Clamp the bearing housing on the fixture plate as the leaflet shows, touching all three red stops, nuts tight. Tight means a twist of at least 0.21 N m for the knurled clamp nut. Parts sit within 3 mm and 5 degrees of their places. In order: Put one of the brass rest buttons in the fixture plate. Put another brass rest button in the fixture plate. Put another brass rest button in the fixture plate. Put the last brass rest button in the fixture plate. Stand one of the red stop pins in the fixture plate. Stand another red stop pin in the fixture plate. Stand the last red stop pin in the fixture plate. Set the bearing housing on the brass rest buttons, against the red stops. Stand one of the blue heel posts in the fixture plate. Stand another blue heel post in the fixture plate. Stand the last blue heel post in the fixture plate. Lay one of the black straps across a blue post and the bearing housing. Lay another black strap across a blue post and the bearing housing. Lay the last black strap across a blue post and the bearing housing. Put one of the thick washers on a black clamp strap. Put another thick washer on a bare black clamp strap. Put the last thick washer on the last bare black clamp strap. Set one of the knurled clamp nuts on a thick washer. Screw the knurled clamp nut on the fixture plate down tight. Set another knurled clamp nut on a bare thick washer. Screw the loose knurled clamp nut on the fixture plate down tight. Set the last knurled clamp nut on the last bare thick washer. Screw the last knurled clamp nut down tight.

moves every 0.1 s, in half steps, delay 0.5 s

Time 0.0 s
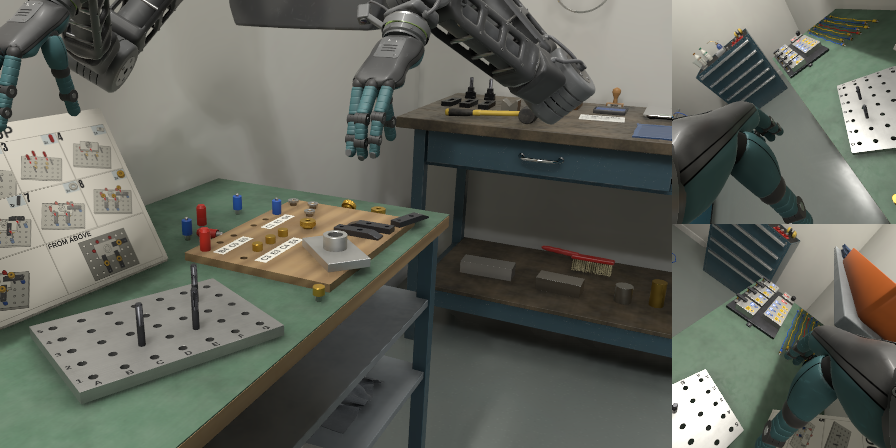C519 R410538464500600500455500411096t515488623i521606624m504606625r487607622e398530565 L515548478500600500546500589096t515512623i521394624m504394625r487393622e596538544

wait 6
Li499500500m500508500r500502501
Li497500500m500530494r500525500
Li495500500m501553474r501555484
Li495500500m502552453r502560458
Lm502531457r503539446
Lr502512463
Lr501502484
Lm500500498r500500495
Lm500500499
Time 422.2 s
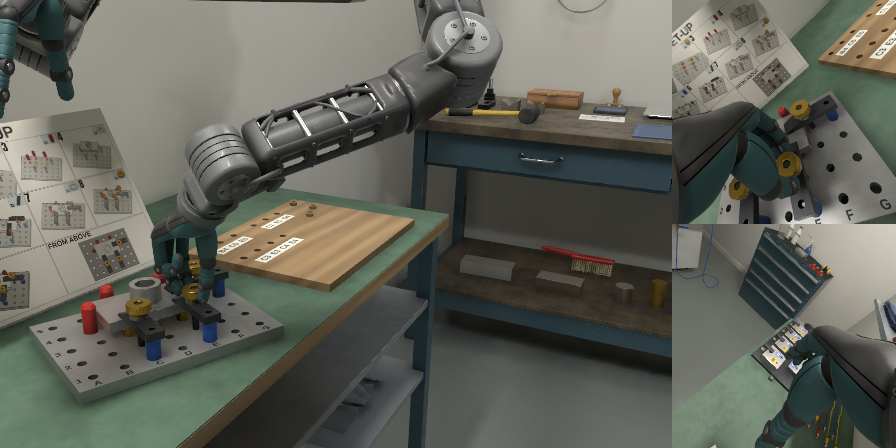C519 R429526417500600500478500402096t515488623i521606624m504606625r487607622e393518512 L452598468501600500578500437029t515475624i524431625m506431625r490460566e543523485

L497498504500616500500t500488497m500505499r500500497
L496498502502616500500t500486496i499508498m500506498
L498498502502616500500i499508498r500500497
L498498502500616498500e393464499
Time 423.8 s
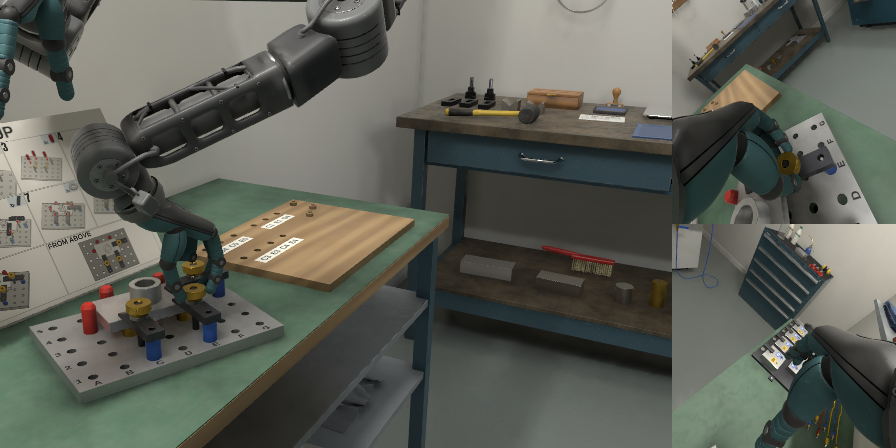C519 R429526417500600500478500402096t515488623i521606624m504606625r487607622e393518512 L453598468500600501431500428029t518475624i524430625m506432624r490460558e506513483

L502498500498490500500r500500504
L502500500500482500500
L502502500500448500500
L502500500500416500500e551512492
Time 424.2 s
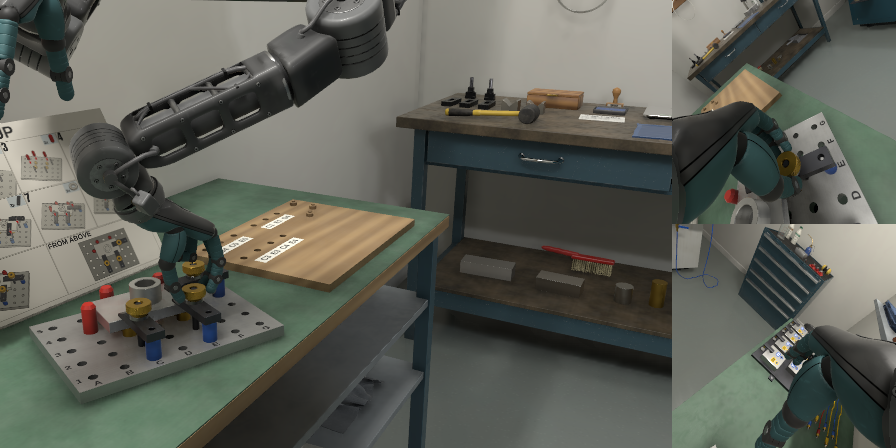C519 R429526417500600500478500402096t515488623i521606624m504606625r487607622e393518512 L452598468500600501431500427034t518477624i523428625m506429624r490460561e506513483

L504500498500402500500
L500500500500402500500
L500502502500402500500
L500502500500400502500e600526508
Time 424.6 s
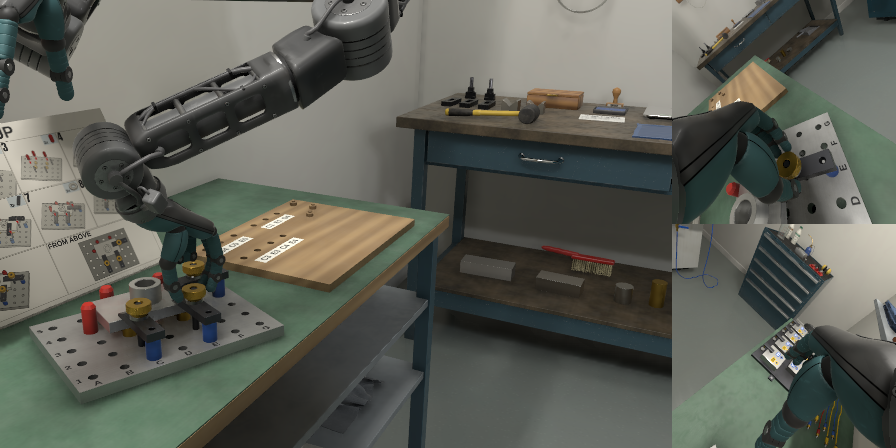C519 R429526417500600500478500403096t515488623i521606624m504606625r487607622e393518512 L452598468500600500441500419037t515480624i523427625m506427625r490460565e508513483

L502500498500400502500
L502500500500402502500
L500502502498402500500
L500502502498412500500
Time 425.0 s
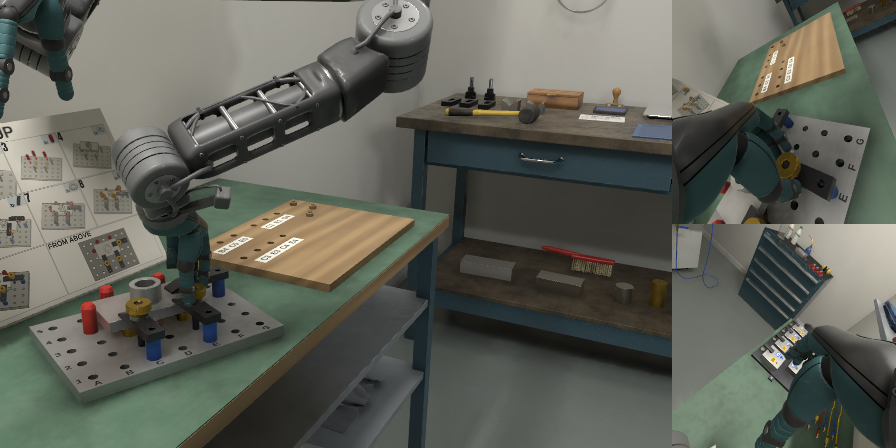C519 R429526417500600500478500402096t515488623i521606624m504606625r487607622e393518512 L453598468500600499506499400037t515480624i523427625m506427625r490460566e521517482

L500498500500448502500
hold
hold
hold
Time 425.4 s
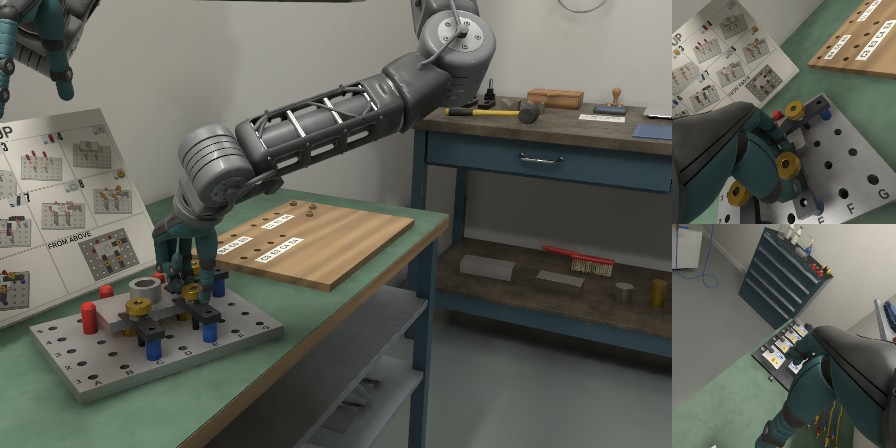C519 R429526417500600500478500402096t515488623i521606624m504606625r487607622e393518512 L453598468500600500570500429037t515480624i523427625m506427625r490460566e541522485

hold
hold
L500502500t500495500i500505500m500505500
hold
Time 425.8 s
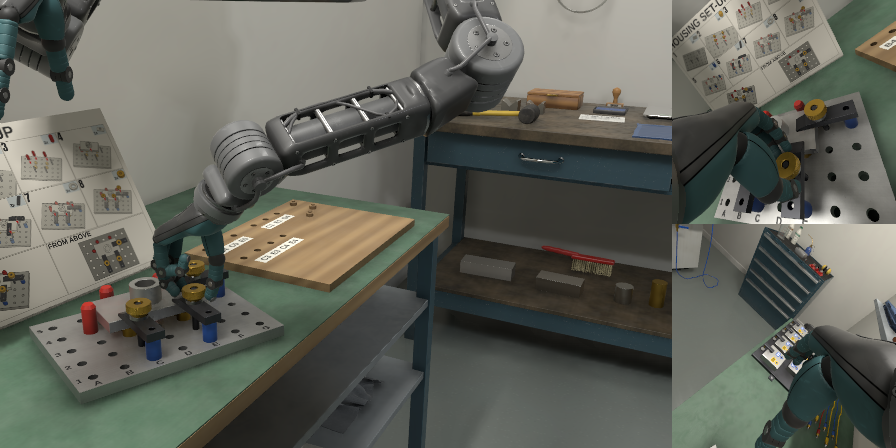C519 R429526417500600500478500403096t515488623i521606624m504606625r487607622e393518512 L453598468500600500589500455037t515480624i523427625m506427625r490460566e551524489

Li500505500m501505500
Lt500496500i500505500m501505500
Li500501500m500505500
Lt499500500i500501500m500501500
Lt501488497i499506498m499505497r500499499
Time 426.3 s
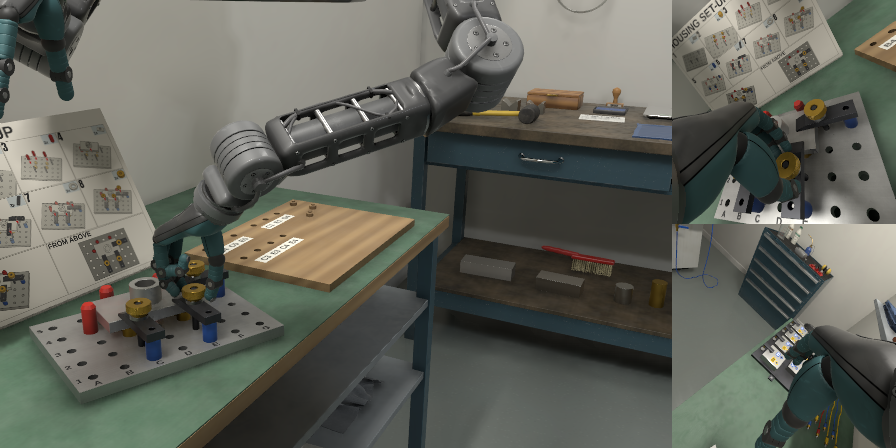C519 R429526417500600500478500403096t515488623i521606624m504606625r487607622e393518512 L453598468500600500589500454036t515479624i523428625m506428625r490460566e551525489

Lt502477493i499512496m499510495r500500497
hold
L500498500500508500500t502478493i499512497m500511496r500500497
L500498500500518500500t503478493i498512497r500500497
L500498500500526500500t503477493m500512496
L500498500500528500500i498513496r500500497
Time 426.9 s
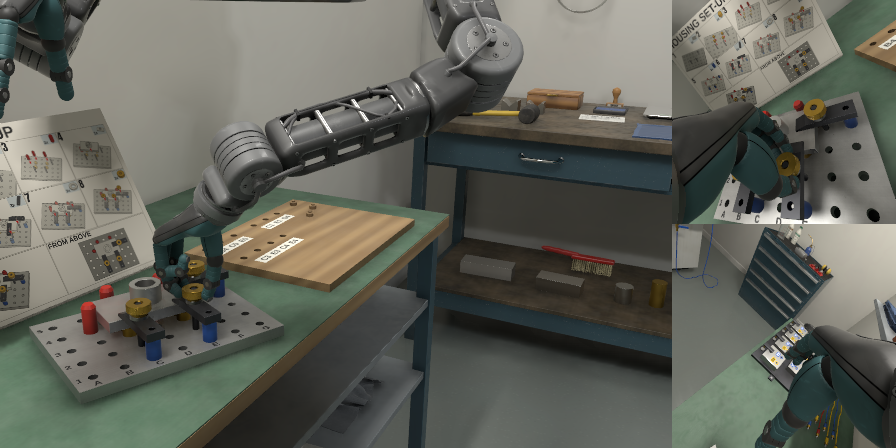C519 R429526417500600500478500403096t515488623i521606624m504606625r487607622e393518512 L453598468500600500589500454025t515474624i523433625m506434625r490460565e551525489

L500498502500530500500t500475491i498514495m500512495
L500500502500530500500t499472490i498516495m500513495r500499497
L500500502500530500500t499470488i498517494m500514494
L500498502500528500500t497470488m500513494
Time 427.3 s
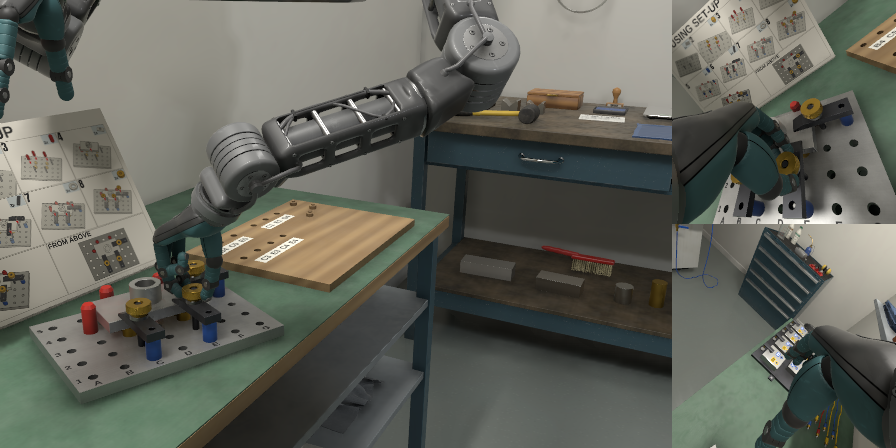C519 R429526417500600500478500403096t515488623i521606624m504606625r487607622e393518512 L453598468500600500583500445023t517473624i524434625m506435625r490460561e549524488

L502498502500522498500r500499499
L502498504502516498500t494470488e487490490
L502498504502512500500
L502498502500510500500t493470488r499499499
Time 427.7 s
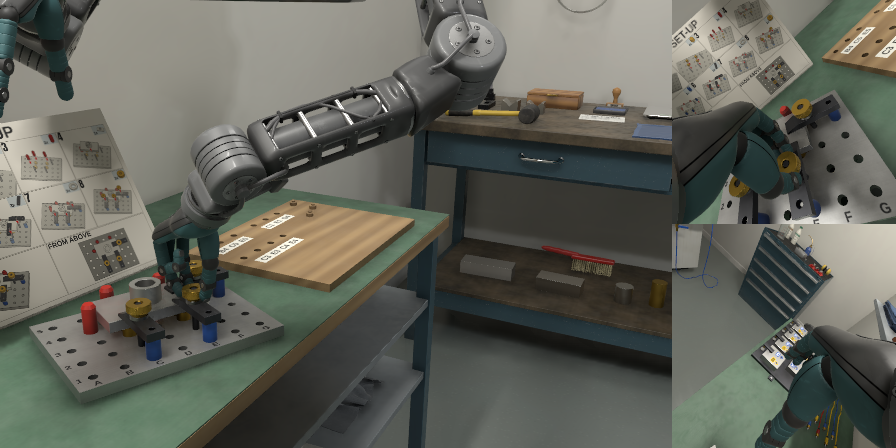C519 R429526417500600500478500403096t515488623i521606624m504606625r487607622e393518512 L453598468499600500572500430022t520473624i524434625m505436625r490459558e545524487

L502500502500498500500
hold
Lt492470488m501512495
hold
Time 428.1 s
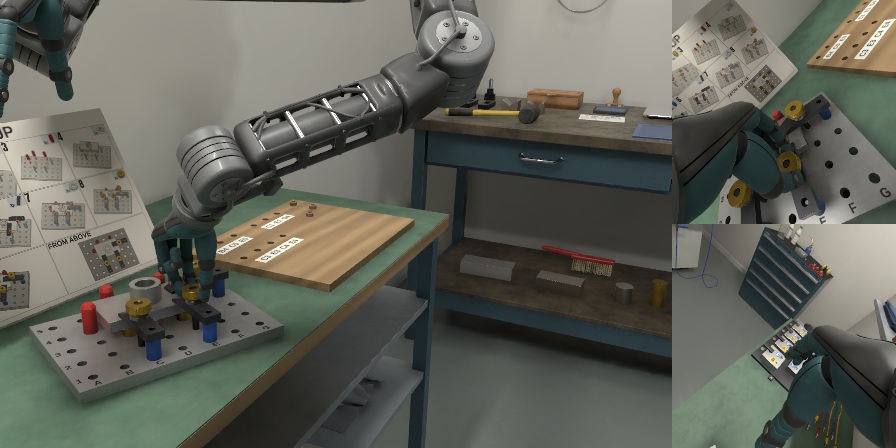C519 R429526417500600500478500403096t515488623i521606624m504606625r487607622e393518512 L452598468500600500562500421022t521472624i524434625m505437625r490458557e541522485

hold
L500500502500494500500t496481494i498511497m500508497
L500498502500486500500t498495499i500503499m500502499
L502498502500486500500t500501500i500498500m500499500
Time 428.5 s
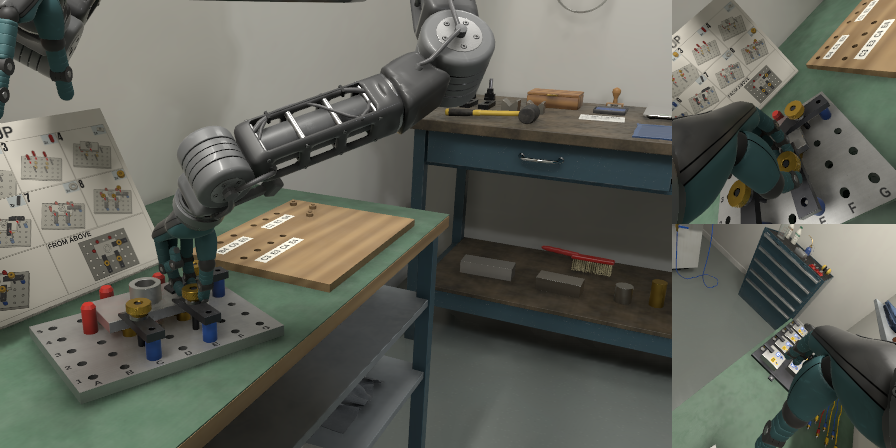C519 R429526417500600500478500403096t515488623i521606624m504606625r487607622e393518512 L452598468500600500562500422022t520472624i524434625m505436625r489457556e541522485

L502498500500490500500t500503500i500496500m500497500
Lt500506500i500493500m500493500r500500501
Lt497508500i500492500m500490500r500501505
L500498500500502500500t496506500i500496500m501491500r501503506
L498498500500504500500t496502500m501496500r501502507
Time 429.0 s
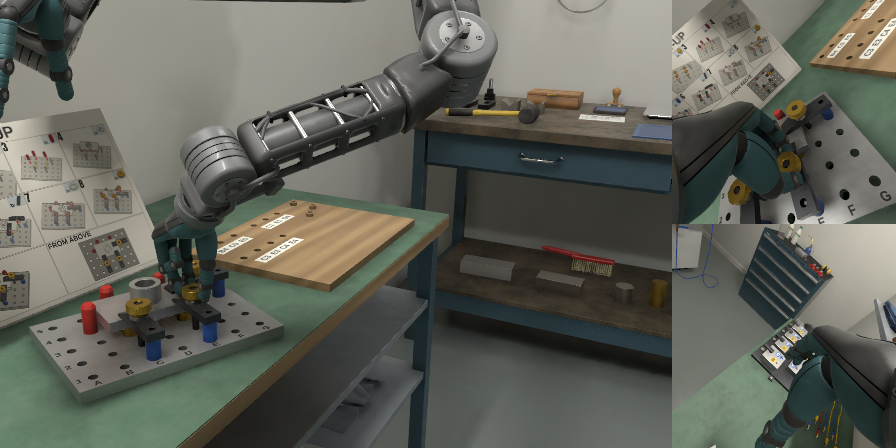C519 R429526417500600500478500402096t515488623i521606624m504606625r487607622e393518512 L452598468500600500566500425023t520473624i524434625m505436625r489457556e542523485

L498496500500506500500m501500500r500501505
L500494500500508500500r500500504
L500482500500512500500
L499472506500510500500t499501500i500499500m500499500
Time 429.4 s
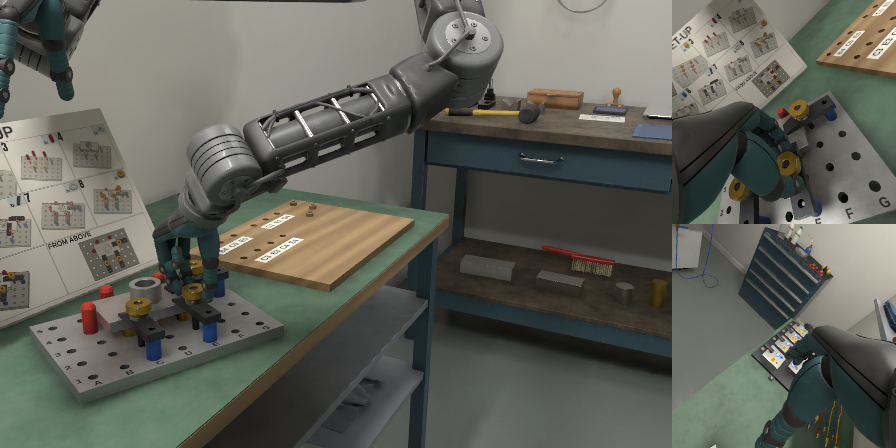C519 R429526417500600500478500402096t515488623i521606624m504606625r487607622e393518512 L453598468500600500570500428036t520479624i524427625m505429625r489458557e544523486

L493468527500492500500
L490476552500474498500
L488490570500464498500
L485500576500462500500
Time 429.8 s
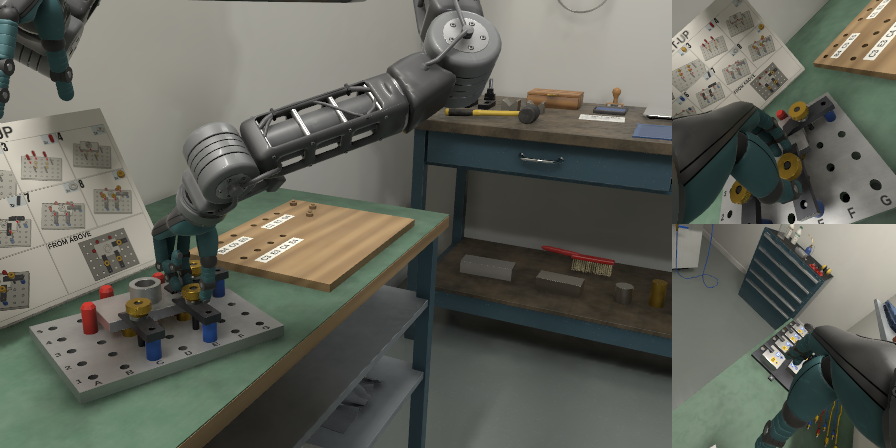C519 R429526417500600500478500403096t515488623i521606624m504606625r487607622e393518512 L453597468500600500567500425041t516481624i524426625m506425625r490460565e543522485

L487512574500462500500
L488522566502464500500
L493530541502476500500
L498534514
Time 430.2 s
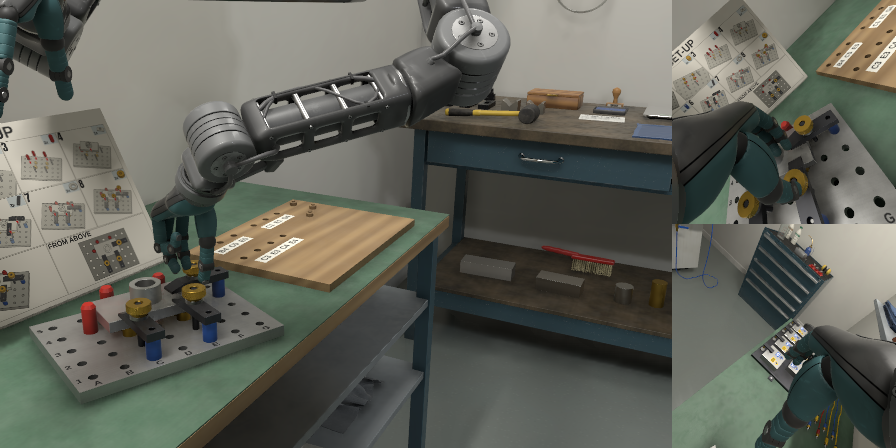C519 R429526417500600500478500402096t515488623i521606624m504606625r487607622e393518512 L451591475500600499572499431042t515482624i524425625m506424625r490460566e549523487

L500524500
hold
hold
hold
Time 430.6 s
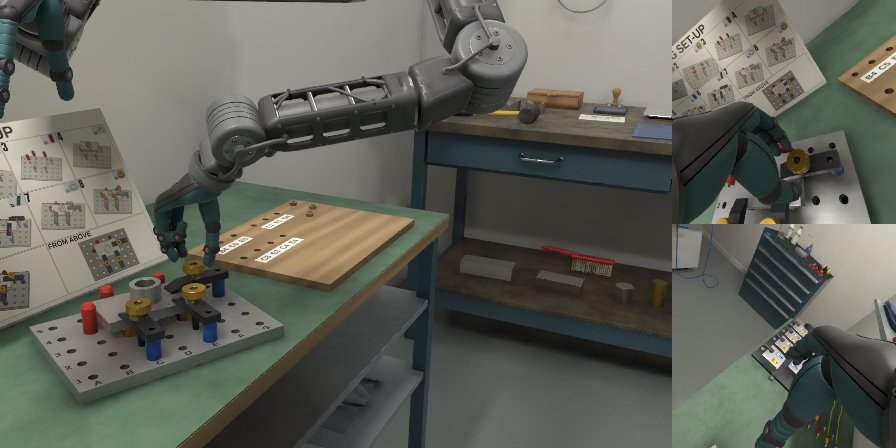C519 R429526417500600500478500402096t515488623i521606624m504606625r487607622e393518512 L449593488501600500587499450042t515482624i524425625m506424625r490460566e554526492

L500500498498498502500
Lt500495500i500505500m500505500
hold
Lt500495500i500505500m500505500
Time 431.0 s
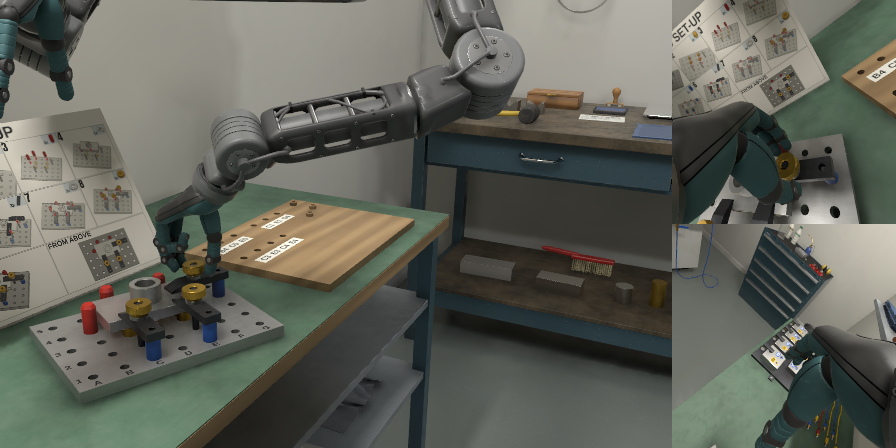C519 R429526417500600500478500403096t515488623i521606624m504606625r487607622e393518512 L449598490501600500589500454042t515482624i524425625m506424625r490460566e554528494

Lt500496500i500505500m500505500
Lt500496500i500505500m500505500
Lt500496500i500505500m500505500
Lt500501500i499500500m500505500
Lt500495499i499503499m500503499
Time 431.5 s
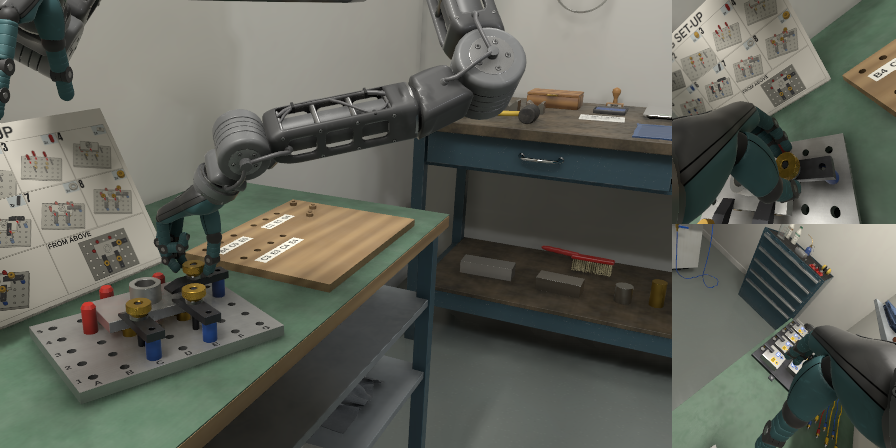C519 R429526417500600500478500403096t515488623i521606624m504606625r487607622e393518512 L448598490500600500589500455035t515479624i524428625m506428625r490460566e554528494

Lt501482495i498509498m500507497r500500498
Lt503471490i498514496m499512494r500500497
Lt502477493i499511497m499510496
L500498500500506500500t503477493i499512497m499511496r500500497
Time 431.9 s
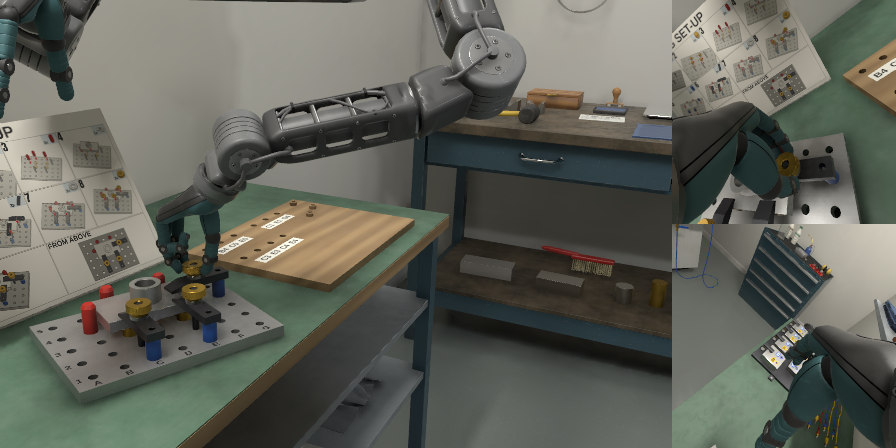C519 R429526417500600500478500403096t515488623i521606624m504606625r487607622e393518512 L448598490500600500589500454027t515475625i524433626m506434626r490460566e554528494

L500498500500514500500t503474491i498514496m500512495r500500497e492492487
L500498500500520500500m500513495
L500498500500524500500t503473491r500500497
L500498500500524500500t502472490i498515495m500514494
L500500500500524500500t501469488i498517494m500514494r500499497
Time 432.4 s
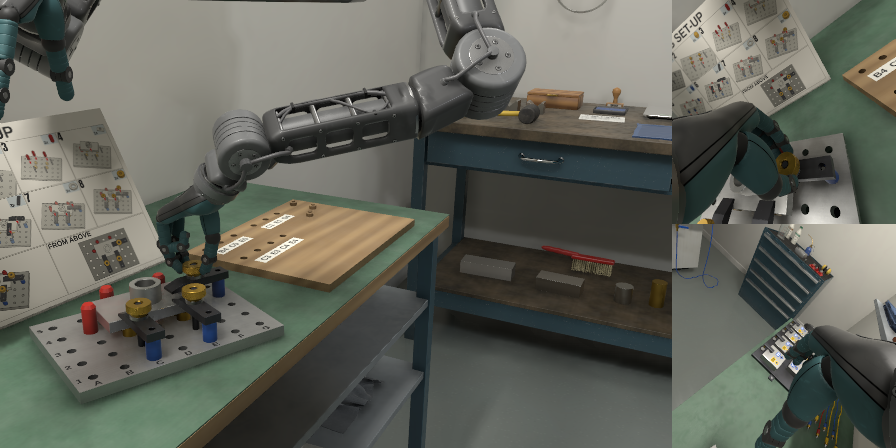C519 R429526417500600500478500403096t515488623i521606624m504606625r487607622e393518512 L449598490500600500589500454023t515473624i524434625m506435625r490460563e554528494

L500500500500524500500
L500498502500526500500t498469488r500499498
L502498502500526500500r500499499
L502498502502526500500
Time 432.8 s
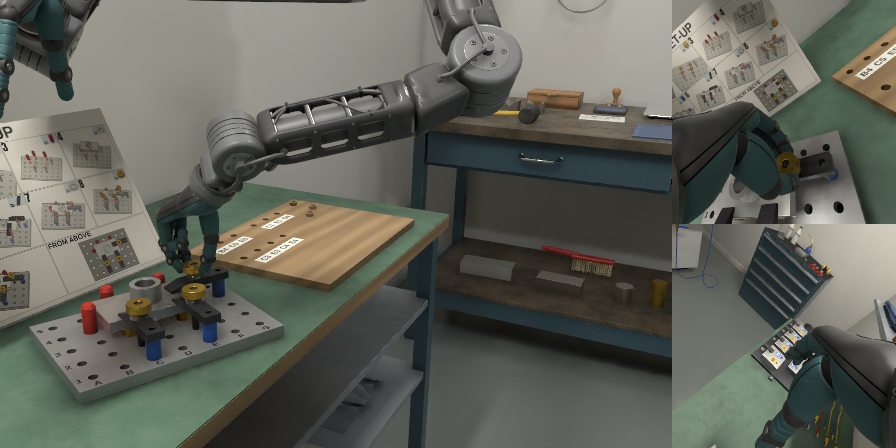C519 R429526417500600500478500403096t515488623i521606624m504606625r487607622e393518512 L449598490500600500582500443023t517473624i524434626m506435625r490460560e552527492

L502498502502524500500t494470488r500498499
L502498502500524498500
L502498502500526498500
L502498502500528500500t492470488
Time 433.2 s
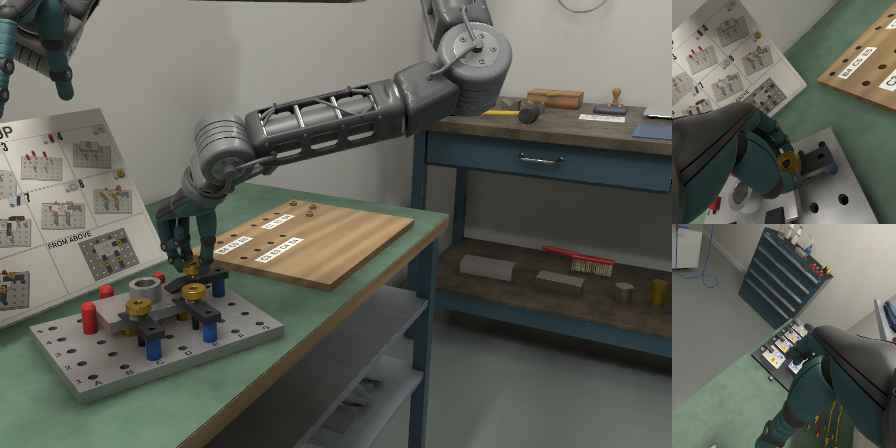C519 R429526417500600500478500403096t515488623i521606624m504606625r487607622e393518512 L448598490499600499571500430022t520472624i524434625m506436625r490459557e548526490

L502498502500526500500
L502498502500526500500t490470488m501512495
L502498502500526500500
L502498502500526498500
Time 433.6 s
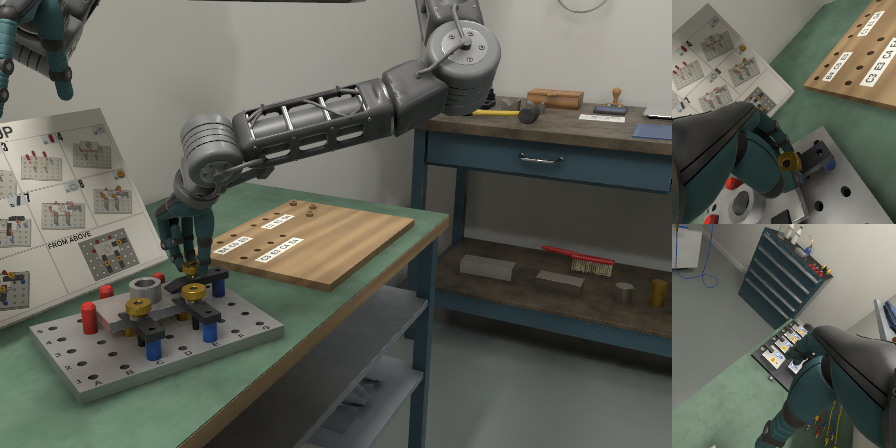C519 R429526417500600500478500403096t515488623i521606624m504606625r487607622e393518512 L448598490499600500559500419021t521472624i524434626m505437625r490457556e544525488

L504498501502528498500t489470487
L504498501502526500500
L504498501500518500500t488470487
hold
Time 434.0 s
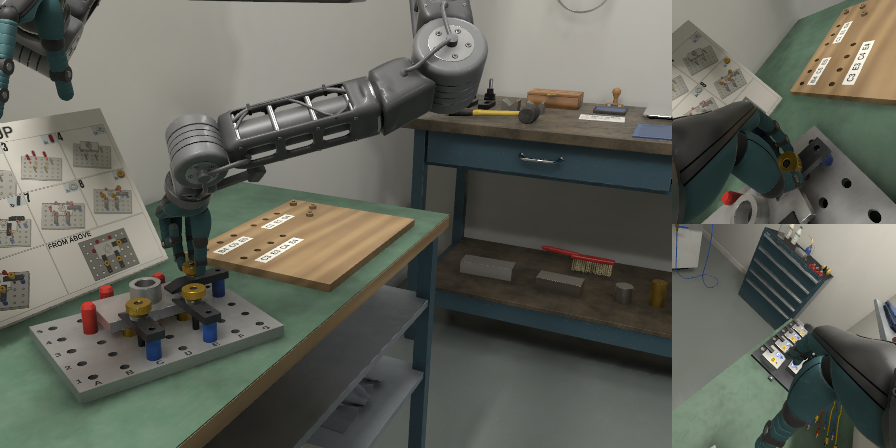C519 R429526417500600500478500403096t515488623i521606624m504606625r487607622e393518512 L448598490499600500544500410022t521472624i524434626m505437625r490456556e539525487

hold
hold
L502500500500500500500t488470487
hold
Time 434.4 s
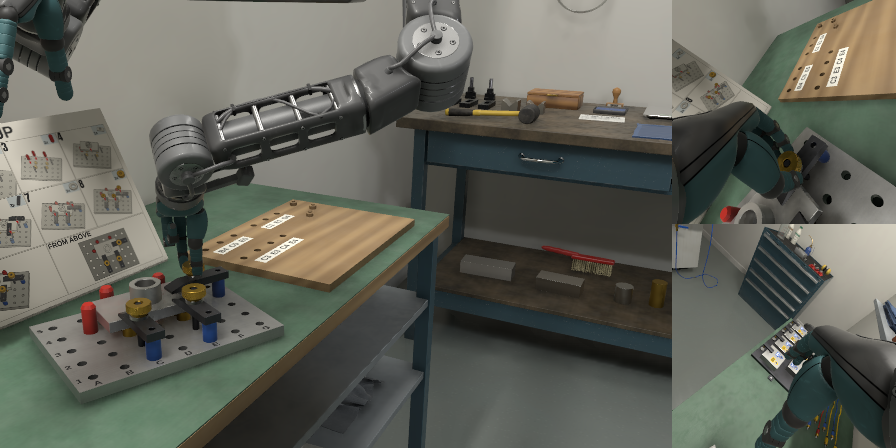C519 R429526417500600500478500403096t515488623i521606624m504606625r487607622e393518512 L448598490499600500528501404022t521472624i524434626m506437625r490456556e535524486

hold
Lt487470487i498517494
L504500501500500498500t501484495i498510497m500507497
L510498497500492498500t512508504i499499500m499498500
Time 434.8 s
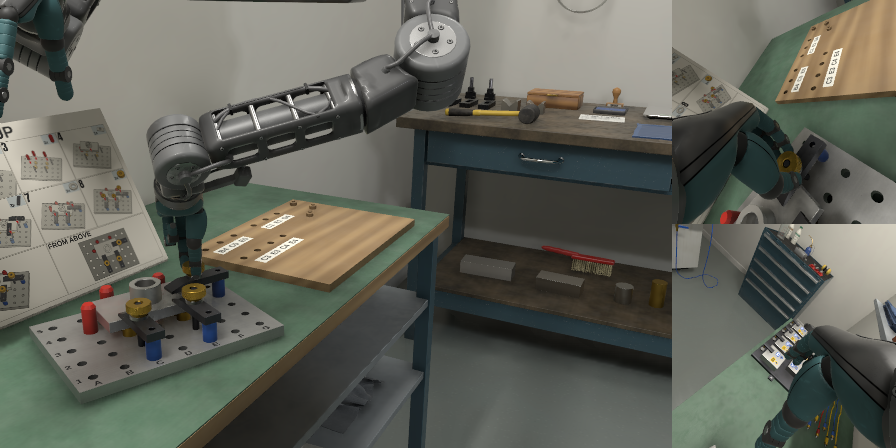C519 R429526417500600500478500403096t515488623i521606624m504606625r487607622e393518512 L448598490499600500525500403022t519473624i524434626m506436625r490456556e534524486

L511496493500488498500t514522509i500494501m500493502
L511498491500488498500t513524508i500491501m500491502
L515500488498488496500t513527507i500489501m500488501r500501502
Lt514530506m500490500r500501505
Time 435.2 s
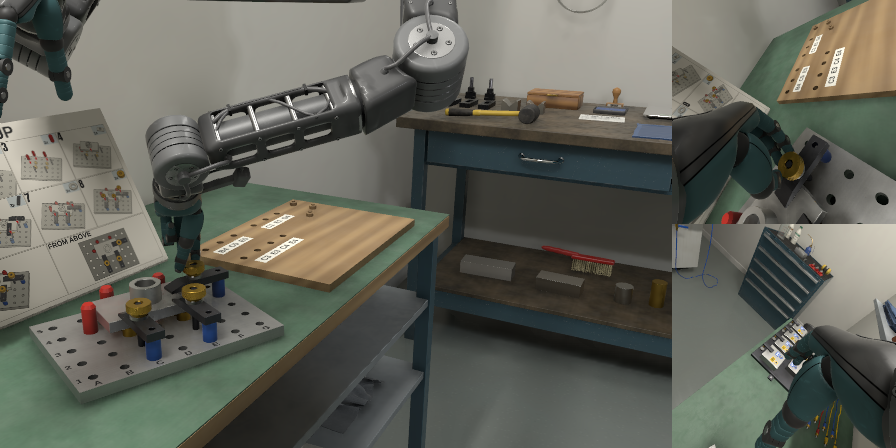C519 R428526417500600500478500403096t515488623i521606624m504606625r487607622e393518512 L447598491498600500526501403002t499456617i525437625m507441624r490456556e534524486

Lt512529505i500496500r500501505
L506508501502502500500t510519502r500501505
L498496500500504500500t500500501r500501505
L498494498500506500500t497492500r500501504
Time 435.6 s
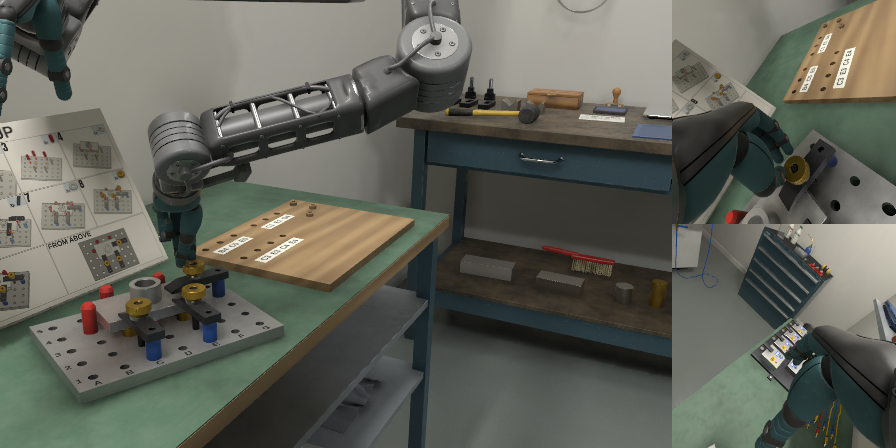C519 R428526417500600500478500403096t515488623i521606624m504606625r487607622e393518512 L446596491498600501532501405012t506460619i524431625m506434625r490456556e535524486

L500490500500510500500r500501503
L498480498500512500500r500501502
L499470492500506500500t499499499i500499500m500499500
L502470482500486500500
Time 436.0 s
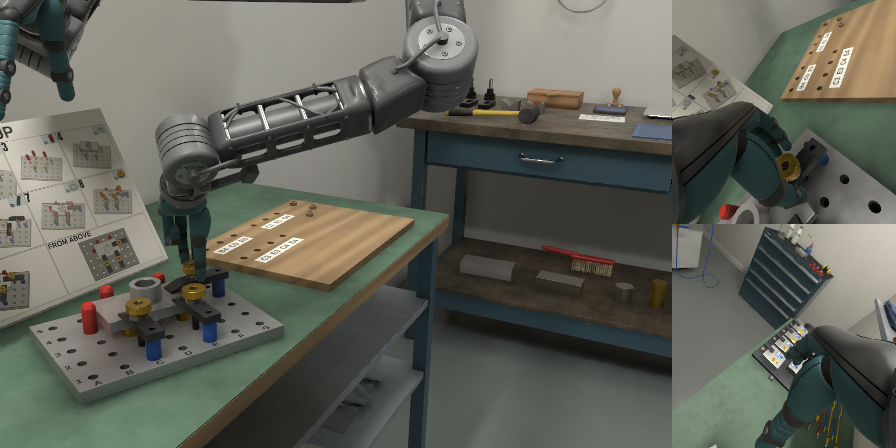C519 R429526417500600500478500402096t515488623i521606624m504606625r487607622e393518512 L449597490499600500533501406050t519490625i524426625m506426625r490458562e537524486

L507478473500468500500m500499500
L508492467500462500500
L508498465500462500500
L507502463500462500500
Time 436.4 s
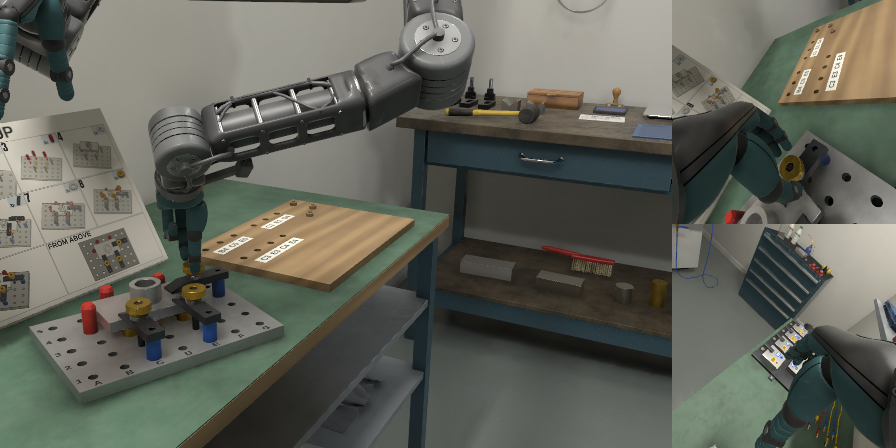C519 R429526417500600500478500403096t515488623i521606624m504606625r487607622e393518512 L448594490500600500527500404041t516482625i524426625m506426625r490459566e535523485

L509502463500462500500
L509502463500462500500
L507502463498462500500e531496502
L507502463498462500500
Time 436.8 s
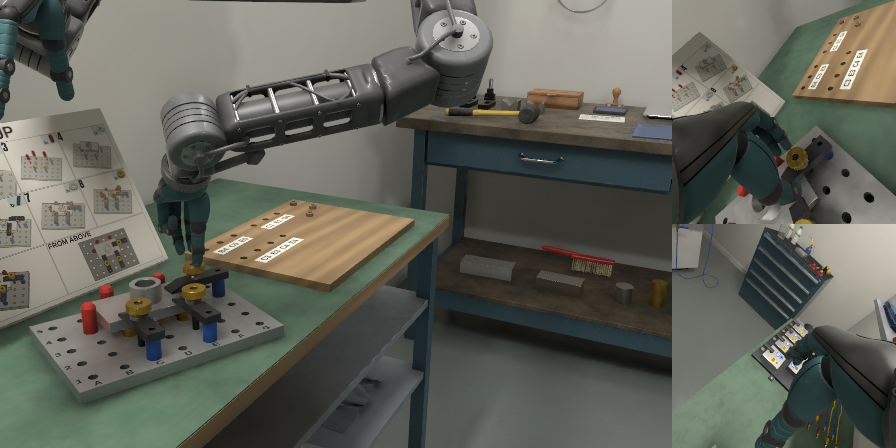C519 R429526417500600500478500402096t515488623i521606624m504606625r487607622e393518512 L450591484500600500546500411042t515482624i524425625m506425625r490460566e540522485

L508506465500462500500
L506514471500462502500
L505524477500466502500
L504532487498480500500
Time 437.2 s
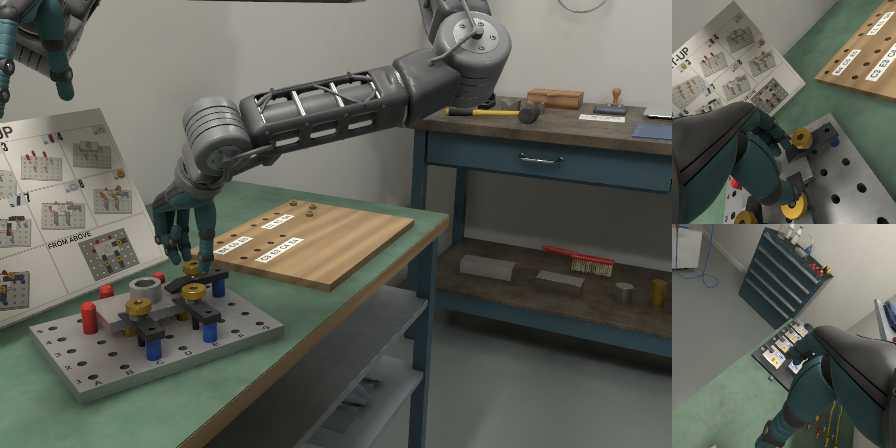C519 R429526417500600500478500402096t515488623i521606624m504606625r487607622e393518512 L451591476500600500569500428042t515482624i524425625m506425625r490460566e546523486

L501530496498492500500
L500518500
hold
hold
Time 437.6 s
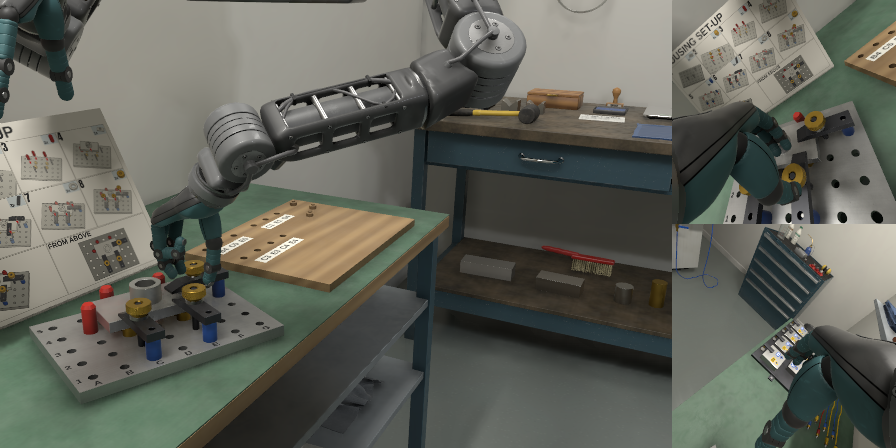C519 R429526417500600500478500403096t515488623i521606624m504606625r487607622e393518512 L452593469499600500586501449042t515482624i524425625m506425625r490460566e551523487

hold
hold
Lt500496500i500505500m500505500
hold
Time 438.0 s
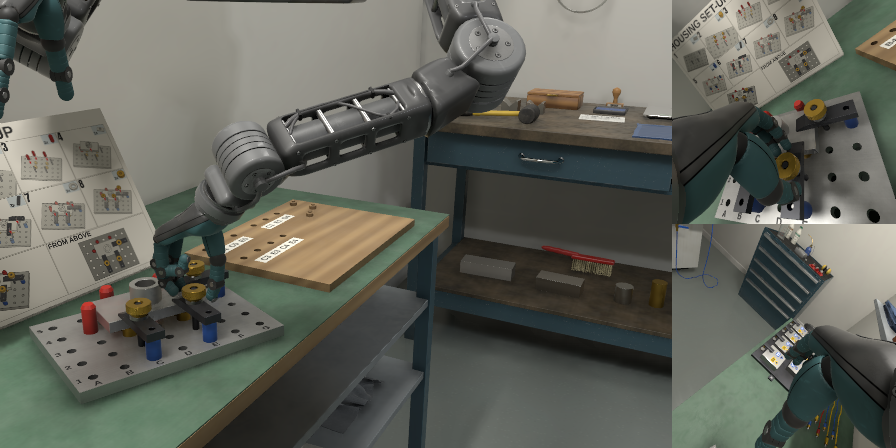C519 R429526417500600500478500403096t515488623i521606624m504606625r487607622e393518512 L453598468499600499589500455042t515482624i524425625m506425625r490460566e552525489

Lt500496500i500505500
Lt500496500i500505500m500505500
Li500505500
Lt500497500i500505500m500505500
Lt500497500i500501500m500505500
L500500498t500501500i500502500m500500501
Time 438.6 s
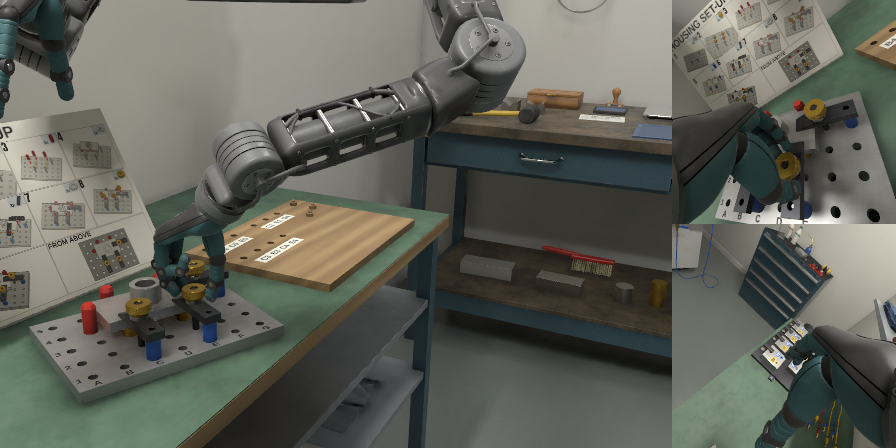C519 R429526417500600500478500403096t515488623i521606624m504606625r487607622e393518512 L453598468499600499589500455036t515479624i524428625m506428625r490460566e552525489

Lt500489498i499507498m500504498r500500499
Lt502477493i498513496m499510495r500500497
Lt503469489i497517494m499515493
L500500500500508500500r500500497
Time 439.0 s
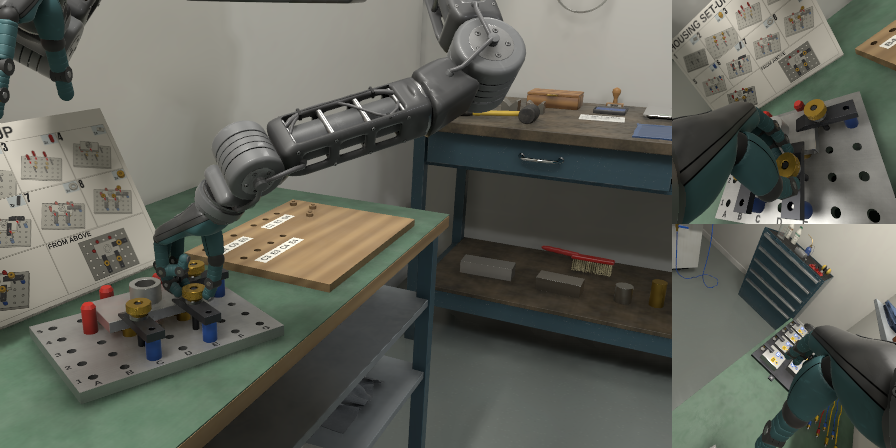C519 R429526417500600500478500403096t515488623i521606624m504606625r487607622e393518512 L453598468499600499589500455028t515476624i524433626m506434625r490460566e552525489

L500498500500516500500t504470489i497518494m500515494r500500497
L500498498500520500500
L500498500500522500500r500500497
L500500500500524500500t502470489r500499497
L500500500502524500500
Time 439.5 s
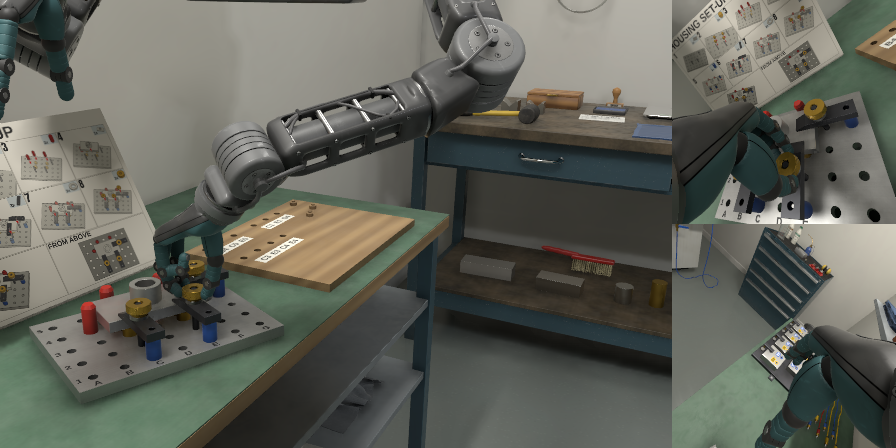C519 R429526417500600500478500403096t515488623i521606624m504606625r487607622e393518512 L453598468499600500589500454023t515473624i524434625m506435625r490460563e552525489

L502498500500524498500m500513495r500499497
L502498502500524498500
L502500502500524500500t497470489r500499498
L502500502502524500500
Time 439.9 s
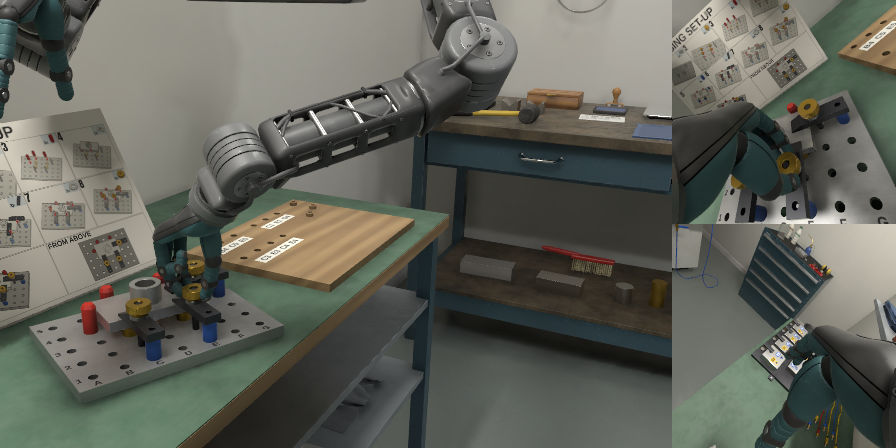C519 R429526417500600500478500403096t515488623i521606624m504606625r487607622e393518512 L453598468499600499581500441023t517473624i524434625m506436625r490460560e549524488

L502500502500520500500t494471489r500499499
L502500502500514500500
L504500503500510498500
L504500501500508498500t492471489m500511495
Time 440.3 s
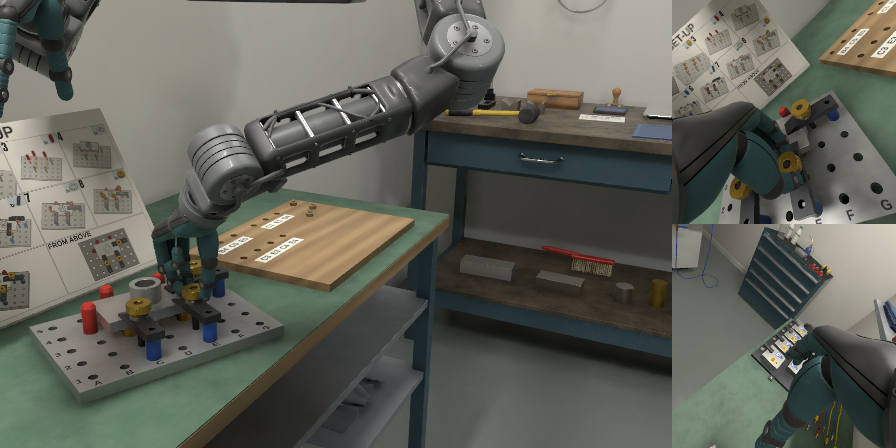C519 R429526417500600500478500403096t515488623i521606624m504606625r487607622e393518512 L452598468499600499570500428022t521473624i523434626m506437625r490458557e544523486

L502500500500498500500
hold
Lt491471488
hold
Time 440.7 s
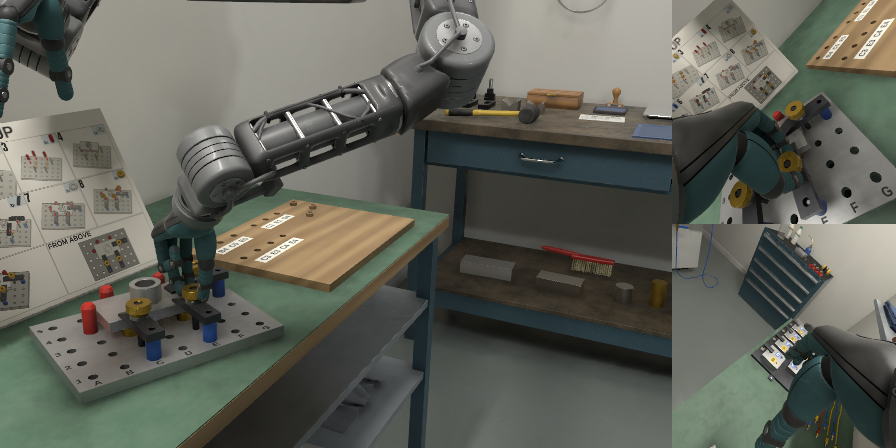C519 R429526417500600500478500403096t515488623i521606624m504606625r487607622e393518512 L452598468499600500561500420022t521473624i523434626m506437625r490457555e540523485

hold
L500500500500494500500t496481494i499512497m500507497
L500498500500488500500t499495499i500503499m500502499
L502498500500486500500t501501500i500498500m500498500
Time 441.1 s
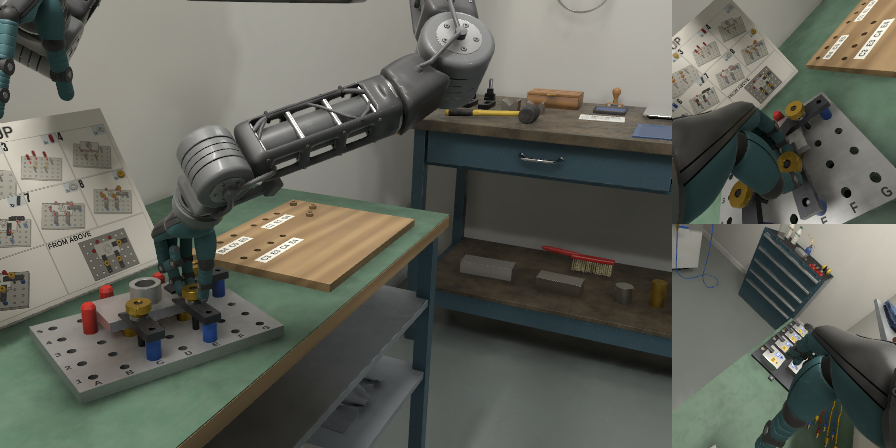C519 R429526417500600500478500402096t515488623i521606624m504606625r487607622e393518512 L452598468499600500562500421022t520473624i523434626m506437625r490457555e541523485

L500498502500490500500t501503500i499497500m500497500
Lt500506500i499494500m500493500r500500501
Lt498508500i500492500m500490500r500501505
L500498500t496506500i500495500
L500498498500504500500t496502500m500496500r500501505
